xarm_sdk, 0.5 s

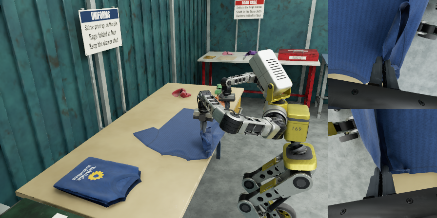R 360 -267 878, -8 0 -100, 100 -3 -8, 4. L 422 205 933, 4 0 -100, -100 3 -4, 4. Base. Camera 90 1535 1620, 37 -85 -37, -93 -37 -5
right.set_servo_cartesian([360.1, -267.2, 878.4, -175.3, 0.1, 88.5])
right.set_gripper_position(28)
left.set_servo_cartesian([421.9, 204.8, 933.0, -177.4, -0.1, -91.5])
left.set_gripper_position(29)
base.move(0.0, 0.0, 0.0)

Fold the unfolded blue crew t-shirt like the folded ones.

right.set_servo_cartesian([376.8, -269.4, 872.0, -170.4, -0.3, 88.4])
right.set_gripper_position(0)
left.set_servo_cartesian([466.7, 201.1, 906.6, -180.0, 0.2, -91.4])
left.set_gripper_position(20)
